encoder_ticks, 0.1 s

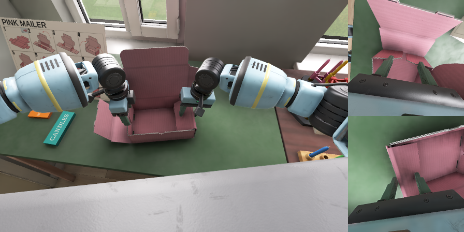R joints 84 30 -80 89 72 -73 58, 509 -100 60, 2 23 -97, 1 97 23, 47. L joints 95 28 -92 89 75 -80 -30, 514 128 83, 1 0 -100, 100 -3 1, 65. Torso joints 445. Base. Head -6 58. Camera 159 -7 604, 53 -6 -84, -10 -99 0
3004,2385,1133,3057,2866,1216,2704,47,3132,2367,1003,3056,2897,1143,1711,65,445,0,0,2048,1980,2705

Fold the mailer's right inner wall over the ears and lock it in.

3013,2364,1106,3056,2809,1195,2747,46,3126,2362,1000,3043,2898,1147,1702,66,445,0,0,2048,1980,2705
